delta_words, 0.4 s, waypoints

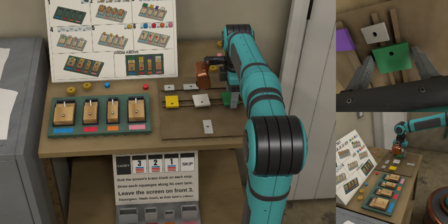R 194 1183 1318, -1 100 0, 8 0 -100, 66. Camera 1211, 0 69 73, 100 1 0

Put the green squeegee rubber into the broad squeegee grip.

R right 0 tipaway 0 close 19
